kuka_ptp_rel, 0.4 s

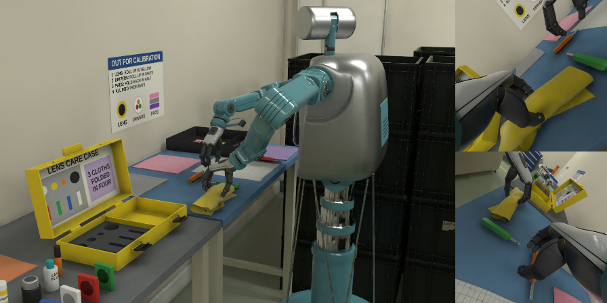R joints 75 3 -87 73 77 -49 -13, 461 133 893, 0 0 -100, 17 99 0, 44, tips 15 18 124, 21 76 125, 4 76 125. L joints 12 90 -58 136 -14 -47 100, 348 347 861, 19 0 -98, -98 0 -19, 37, tips 15 -19 124, 22 -72 125, 4 -72 125. Torso joints 326. Base. Camera -371 1905 1462, 38 -89 -26, -92 -40 1

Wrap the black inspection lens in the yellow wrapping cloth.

R: GRIP(44.0)
L: PTP_REL {A1 -6.92, A2 -2.42, A3 -6.11, A4 -2.68, A5 -32.29, A6 -9.68, A7 19.67}
L: GRIP(19.2)
